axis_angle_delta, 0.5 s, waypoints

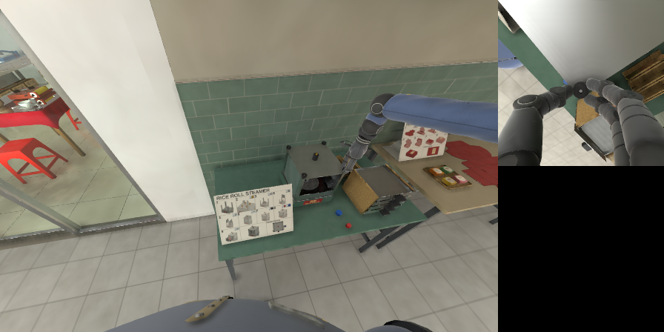R 814 -468 316, 0 0 -100, 91 -41 0, 19, tips 0 -24 176, 15 18 178, -15 16 178. Base. Camera 139 -2 975, 70 7 -72, 10 -100 -1

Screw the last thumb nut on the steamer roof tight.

position: 0.0 0.1 0.2; rotation: 0.00 0.01 1.00 22.7; gripper: 3.4; thumb: 0.0 -0.5 0.0; index: 0.0 0.8 0.0; middle: 0.0 1.1 0.0
base: 0.0 0.0 0.0
